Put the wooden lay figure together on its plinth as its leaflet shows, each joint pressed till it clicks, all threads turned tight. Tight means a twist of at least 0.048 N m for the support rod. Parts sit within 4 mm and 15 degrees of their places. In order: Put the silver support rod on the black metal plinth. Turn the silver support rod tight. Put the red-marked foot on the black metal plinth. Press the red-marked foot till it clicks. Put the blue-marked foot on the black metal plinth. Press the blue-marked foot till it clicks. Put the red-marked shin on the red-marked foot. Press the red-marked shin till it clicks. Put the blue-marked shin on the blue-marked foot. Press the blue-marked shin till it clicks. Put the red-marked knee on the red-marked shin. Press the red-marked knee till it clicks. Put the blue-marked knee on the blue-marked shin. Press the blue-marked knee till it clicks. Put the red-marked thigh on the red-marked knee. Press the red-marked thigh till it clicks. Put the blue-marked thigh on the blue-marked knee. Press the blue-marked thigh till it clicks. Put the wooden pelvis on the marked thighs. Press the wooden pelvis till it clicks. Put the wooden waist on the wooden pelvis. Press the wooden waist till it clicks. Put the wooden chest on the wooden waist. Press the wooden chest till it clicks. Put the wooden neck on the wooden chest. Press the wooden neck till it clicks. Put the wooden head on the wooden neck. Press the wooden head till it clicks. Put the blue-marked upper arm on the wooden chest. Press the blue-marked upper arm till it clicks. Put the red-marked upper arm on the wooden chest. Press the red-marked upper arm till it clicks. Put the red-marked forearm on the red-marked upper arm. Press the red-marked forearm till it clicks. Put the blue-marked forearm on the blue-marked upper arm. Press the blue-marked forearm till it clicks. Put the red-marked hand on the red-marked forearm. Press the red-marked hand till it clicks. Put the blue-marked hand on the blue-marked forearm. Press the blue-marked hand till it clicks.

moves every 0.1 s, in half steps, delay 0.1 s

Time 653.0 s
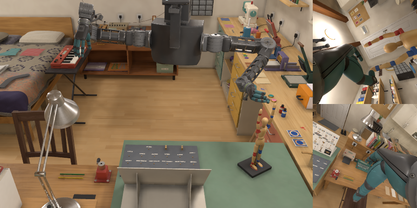C531 R401643624500600500480500402096t515488623i521606624m504606625r487607622e388649718 L642692575575500434564523573027t553460609i517392615m504444610r489460588e672663693

Lt507438465i508470487m500408497r493399513
Lt489456473i507486490r496421482
Lt488478486i505492492m501485488
Lt489493498m500493493r500490491
L500500500502500501500t494498501
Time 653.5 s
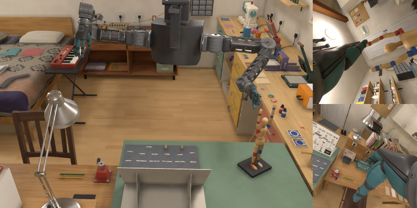C531 R401643624500600500480500402096t515488623i521606624m504606625r487607622e388649718 L642692575575500434564523573028t560397573i527358598m504351606r483356598e672663693

L502496501504496505500
L503490499506492510500m500498498
L506484501508486518500
L510484503512482525500
L516490504513478530500
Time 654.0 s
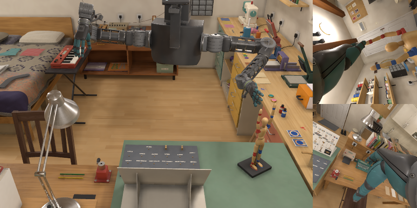C531 R401643624500600500480500402096t515488623i521606624m504606625r487607622e388649718 L644690575580513442555525580029t555396574i527357597m504347602r483355598e672663692

L519496503512478532500
L521504500510478533500
L522508498507478533500
L519512494505478532500
L517514493504478534500
